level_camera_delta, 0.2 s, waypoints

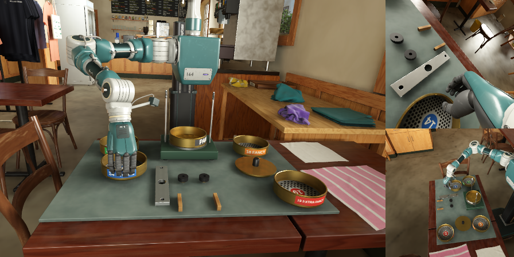R -173 354 647, -11 96 25, 35 27 -89, 23, tips 15 28 125, 21 66 126, 4 66 125, -12 66 122, -28 68 110. Base. Camera 412, 2 33 95, 100 -6 0

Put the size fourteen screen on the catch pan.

R500514500500499501489t500506500i500495500m500495500r500494500l500495500 B500501500
